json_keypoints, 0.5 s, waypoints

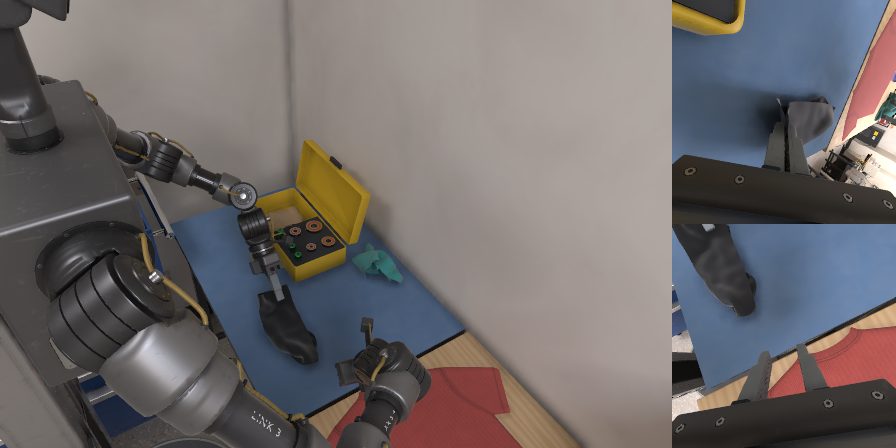R 470 -179 111, 13 49 -86, 97 -25 0, 33. L 441 149 56, 0 -66 -75, -1 -75 66, 2. Base. Camera 88 -672 1072, 41 64 -65, 85 -52 3
{"right": {"points": [455.2, -237.8, 214.1, 444.6, -172.4, 110.6, 496.2, -185.7, 110.6]}, "left": {"points": [440.5, 228.4, 146.4, 440.7, 141.0, 63.4, 440.9, 157.8, 48.7]}, "base": [0.0, 0.0, 0.000]}

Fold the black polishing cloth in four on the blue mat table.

{"right": {"points": [454.8, -217.6, 206.5, 443.9, -156.4, 100.5, 495.3, -170.5, 100.4]}, "left": {"points": [440.8, 257.2, 116.7, 440.9, 163.8, 40.3, 441.1, 181.7, 22.6]}}
